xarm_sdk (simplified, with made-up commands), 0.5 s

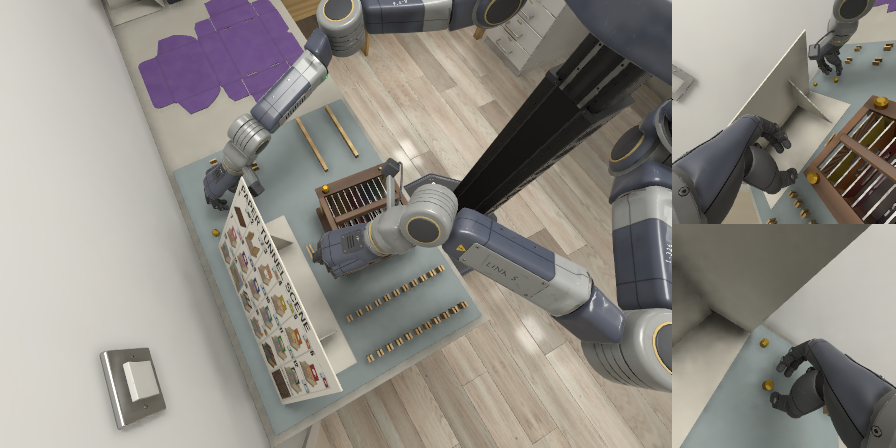R 740 -217 61, -1 0 -100, 100 -10 -1, 30, tips 15 24 125, 24 69 126, 6 69 125, -10 40 66, -21 39 59. L 572 78 212, 3 2 -100, -94 35 -3, 30, tips 14 -24 125, 23 -69 125, 6 -69 125, -10 -40 66, -21 -40 59. Base. Camera 641 205 813, -14 -30 -94, -89 46 -1
right.set_servo_cartesian([740.3, -216.9, 61.1, -179.5, 0.1, 84.3])
right.set_gripper_position(267)
right.move_thumb(15.2, 24.1, 124.5)
right.move_index(23.9, 69.2, 125.5)
right.move_middle(6.5, 69.4, 125.0)
right.move_ring(-9.8, 39.9, 66.1)
right.move_little(-21.0, 39.1, 59.4)
left.set_servo_cartesian([571.8, 78.0, 212.1, -178.5, 1.5, -110.6])
left.set_gripper_position(264)
left.move_thumb(14.4, -24.2, 124.6)
left.move_index(23.3, -68.6, 125.1)
left.move_middle(6.4, -69.3, 125.2)
left.move_ring(-9.7, -40.3, 65.7)
left.move_little(-21.1, -39.5, 59.4)
base.move(0.0, 0.0, 0.0)

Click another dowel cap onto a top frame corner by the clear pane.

right.set_servo_cartesian([741.2, -214.8, 42.0, -179.7, 0.2, 84.4])
right.set_gripper_position(269)
right.move_thumb(15.0, 24.3, 124.0)
right.move_index(23.9, 69.6, 125.5)
right.move_ring(-9.9, 39.8, 66.1)
right.move_little(-21.6, 39.1, 59.5)
left.set_servo_cartesian([571.8, 77.7, 212.1, -178.5, 1.6, -110.6])
left.set_gripper_position(261)
left.move_thumb(14.6, -23.5, 124.6)
left.move_index(23.3, -68.0, 125.1)
left.move_middle(6.2, -68.9, 125.1)
left.move_little(-20.8, -39.5, 59.5)
